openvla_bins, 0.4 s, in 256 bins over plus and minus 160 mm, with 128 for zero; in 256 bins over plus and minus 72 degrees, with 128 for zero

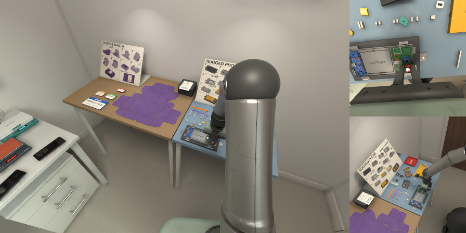R 205 137 803, 0 71 71, 92 28 -29, 18. Base. Camera 691, 0 -71 -70

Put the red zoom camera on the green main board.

127 127 127 128 128 128 65 128 128 128
